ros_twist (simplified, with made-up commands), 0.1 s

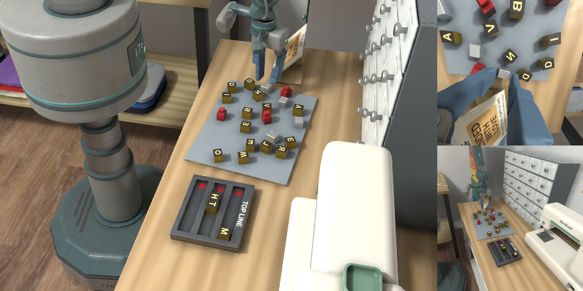R 494 -7 817, 1 0 -100, -89 46 -1, 28. Camera 489 -1059 1581, -8 71 -70, 100 9 -2

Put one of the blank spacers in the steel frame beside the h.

twist: {linear: {x: -0.010, y: -0.040, z: -0.022}, angular: {x: 0.00, y: 0.00, z: 0.00}}
gripper: {position: 0.028}
